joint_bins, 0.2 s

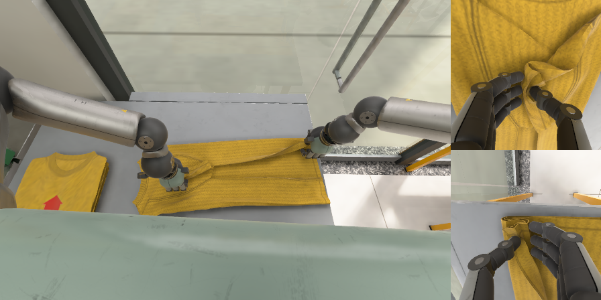R joints 78 58 -111 108 -47 -27 -53, 509 -297 33, 30 2 -95, -95 -10 -30, 14, tips 0 -17 145, 23 14 146, 0 15 146, -23 14 147. L joints 80 40 -120 128 -64 -39 1, 356 179 36, 19 1 -98, 97 12 19, 10, tips 0 15 145, 23 -13 147, 0 -13 147, -23 -13 147. Torso joints 805. Base. Head 3 62. Camera 119 2 713, 47 2 -88, 5 -100 0

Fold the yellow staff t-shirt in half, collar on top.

131 124 129 124 117 137 133 38 128 127 128 128 129 128 128 129 128 128 130 128 129 130 130 127 129 137 124 30 128 129 128 128 127 128 128 127 128 128 126 128 128 128 128 128 128 128
